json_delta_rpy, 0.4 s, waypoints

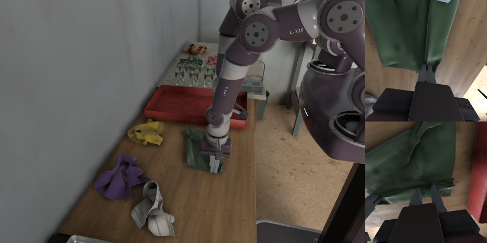R 400 -83 807, 1 0 -100, 4 -100 0, 27. L 391 71 794, 1 0 -100, -100 -4 -1, 2. Base. Camera 319 734 1419, 22 -81 -55, -97 -26 -2

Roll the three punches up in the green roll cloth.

{"right": {"position": {"x": -0.2, "y": 0.9, "z": -2.8}, "rotation": {"roll": 0.0, "pitch": 0.1, "yaw": 0.0}, "grip": 0.25}, "left": {"position": {"x": -0.2, "y": 0.5, "z": -1.7}, "rotation": {"roll": 0.1, "pitch": 0.1, "yaw": 0.0}, "grip": 0.00}, "base": {"forward": 0.1, "left": 0.0, "turn_left": 0.0}}
